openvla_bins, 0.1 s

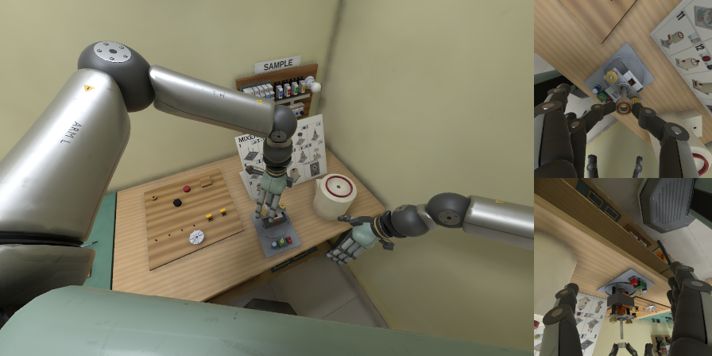R 244 202 638, -44 42 79, -36 72 -59, 126, tips 0 -76 145, 23 74 147, 0 74 147, -23 74 146. L 25 72 647, -1 64 77, 42 -70 58, 20, tips 0 21 144, 23 -80 145, 0 -17 146, -23 -78 145. Base. Head 7 51. Camera 1571, 0 -63 -78

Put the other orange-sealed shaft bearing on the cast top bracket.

128 128 128 128 128 128 255 128 128 128 128 128 128 128 128 128 128 128 128 128 128 129 128 128 128 10 128 128 128 128 128 128 128 128 128 128 128 128 128 128 128 128 128
